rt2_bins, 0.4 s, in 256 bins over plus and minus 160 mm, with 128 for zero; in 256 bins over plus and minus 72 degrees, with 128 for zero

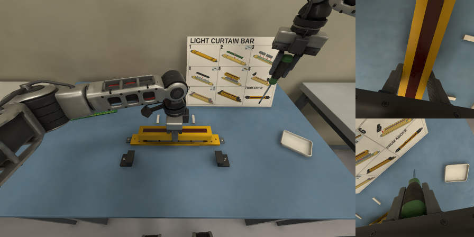R 526 -361 227, 0 0 -100, -48 -88 0, 29. L 413 -6 54, 0 0 -100, 100 -5 0, 43. Base. Head -2 49. Camera 118 -3 470, 66 -3 -75, -4 -100 0

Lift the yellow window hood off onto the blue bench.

0 128 128 128 128 128 128 210 88 130 143 128 128 128 179 128 128 128 128 128
